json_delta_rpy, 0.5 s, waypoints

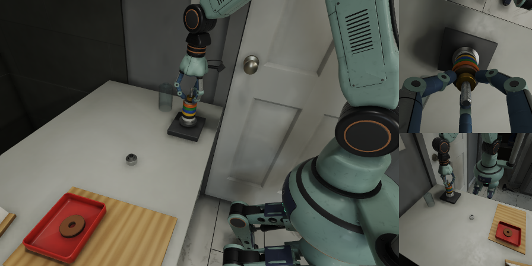R 426 -178 148, 1 0 -100, 24 97 0, 33, tips 0 -24 147, 22 12 147, -21 12 147. Base. Camera 282 487 521, 11 -78 -62, -96 -23 13

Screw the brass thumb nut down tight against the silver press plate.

{"arm": {"position": {"x": -0.1, "y": 0.1, "z": 0.0}, "rotation": {"roll": -0.4, "pitch": 0.2, "yaw": 58.6}, "thumb": {"thumb_x": 0.0, "thumb_y": -0.5, "thumb_z": 0.0}, "index": {"index_x": -0.2, "index_y": 0.0, "index_z": 0.0}, "middle": {"middle_x": -0.2, "middle_y": 0.2, "middle_z": 0.0}}, "base": {"forward": -0.2, "left": 0.0, "turn_left": 0.0}}
